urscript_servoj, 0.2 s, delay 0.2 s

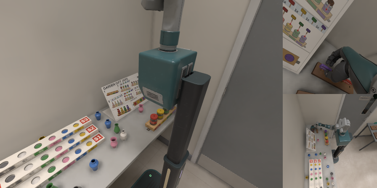R joints -1 34 18 79 47 -55 -25, 477 -475 79, 0 1 -100, 100 -2 0, 17, tips 15 31 124, 23 63 125, 6 63 125, -10 40 66, -22 39 60. Torso joints 913. Base. Camera -242 503 780, 55 -65 -53, -75 -66 3
servoj([-0.0098, 0.5853, 0.3199, 1.3723, 0.8166, -0.9653, -0.4320])
rq_move(210)
set_thumb([0.015, 0.031, 0.124])
set_index([0.023, 0.063, 0.125])
set_middle([0.006, 0.063, 0.125])
set_ring([-0.010, 0.040, 0.066])
set_little([-0.022, 0.039, 0.060])
set_torso([0.913])
set_base([0.000, 0.000, 0.0000])

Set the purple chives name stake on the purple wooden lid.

servoj([-0.0027, 0.5788, 0.3104, 1.3373, 0.8272, -0.9398, -0.4615])
rq_move(209)
set_thumb([0.015, 0.030, 0.124])
set_ring([-0.010, 0.040, 0.065])
set_little([-0.021, 0.039, 0.060])
set_base([0.000, 0.000, -0.0001])
